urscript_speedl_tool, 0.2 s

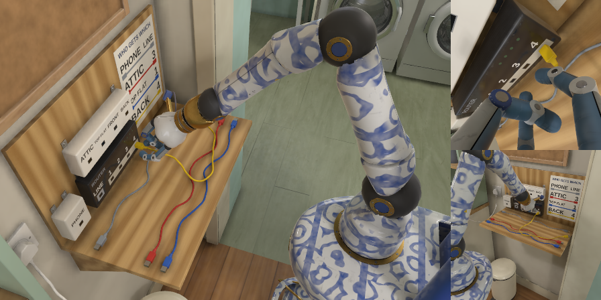R -209 727 696, -75 65 12, 65 76 -8, 32, tips 0 29 102, 18 11 147, -18 11 146. Base. Camera 827, 0 73 68, 100 0 0

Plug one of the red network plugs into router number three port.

speedl(in_tool([-0.149, 0.016, -0.053, 0.05, -0.66, -0.60]), a=5)
rq_move(199)
set_thumb([0.000, 0.000, 0.000])
set_index([0.000, 0.000, 0.000])
set_middle([0.000, 0.000, 0.000])
set_base([0.000, 0.000, 0.00])
